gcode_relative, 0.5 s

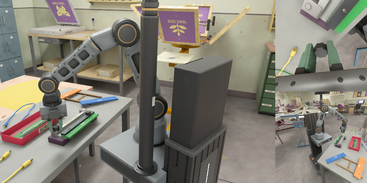R 290 321 103, 0 0 -100, -41 -91 0, 25. Base. Camera -509 685 586, 64 -67 -37, -72 -69 1

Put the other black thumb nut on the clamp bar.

G91 G1 X24.2 Y-62.7 Z-13.8 A-0.1 B0.3 C47.6 S19.4
